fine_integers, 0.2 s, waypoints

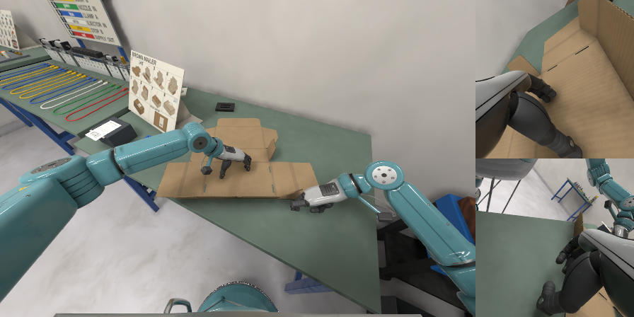R 374 -204 821, 0 18 -98, 0 98 18, 22, tips 17 21 106, 17 72 108, 6 43 74. L 529 12 817, 0 -1 -100, -38 93 -1, 90, tips 15 6 125, 22 -99 125, 4 -98 125. Base. Head 0 49. Camera 169 0 1302, 66 0 -75, 0 -100 0
37410,-20367,82141,13,-31281,-2802,2174,1663,2118,10645,1658,7239,10758,625,4344,7411,52946,1155,81665,6009,-30816,151,8994,1512,631,12474,2152,-9914,12541,440,-9813,12493,0,0,0,17,8493

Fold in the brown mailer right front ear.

40914,-20166,81240,8,-31308,-2756,2234,1607,2159,10631,1646,7232,10760,624,4368,7462,52949,1272,80165,5971,-30864,-2,9027,1519,615,12479,2144,-9844,12533,387,-9967,12550,-4,12,-2,20,8493
